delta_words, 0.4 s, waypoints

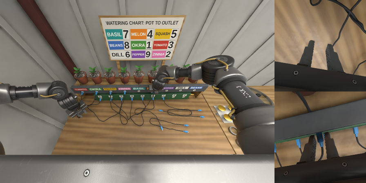R 141 630 492, -1 93 38, 100 0 2, 20. L -408 646 291, -8 99 6, 63 0 78, 27. Base. Head 0 52. Camera 778, 0 79 62, 100 0 0

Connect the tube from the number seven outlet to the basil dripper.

R up 2 near 4 tipaway 0 open 7 L near 1 B500500500
